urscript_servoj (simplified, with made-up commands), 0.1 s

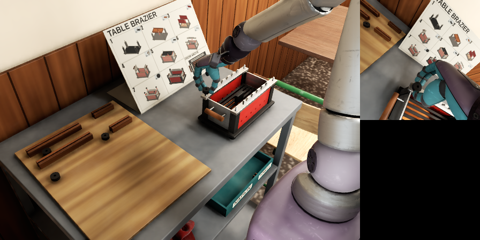R joints 49 22 30 113 19 15 -44, 517 -131 139, -1 0 -100, 100 4 -1, 19, tips 15 29 124, 24 64 125, 6 62 125, -10 43 56, -22 42 51. Torso joints 680. Base. Camera -28 526 738, 54 -53 -65, -71 -71 0
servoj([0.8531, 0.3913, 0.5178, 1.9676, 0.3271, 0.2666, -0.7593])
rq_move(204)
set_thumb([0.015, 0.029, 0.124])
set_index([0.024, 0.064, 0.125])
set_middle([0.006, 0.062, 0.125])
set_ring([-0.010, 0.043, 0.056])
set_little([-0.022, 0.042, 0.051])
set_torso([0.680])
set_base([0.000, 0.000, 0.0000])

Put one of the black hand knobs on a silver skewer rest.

servoj([0.8684, 0.4052, 0.5320, 1.9746, 0.3312, 0.2402, -0.7782])
rq_move(188)
set_thumb([0.015, 0.025, 0.124])
set_index([0.024, 0.068, 0.125])
set_middle([0.006, 0.066, 0.125])
set_ring([-0.011, 0.044, 0.055])
set_little([-0.021, 0.041, 0.051])
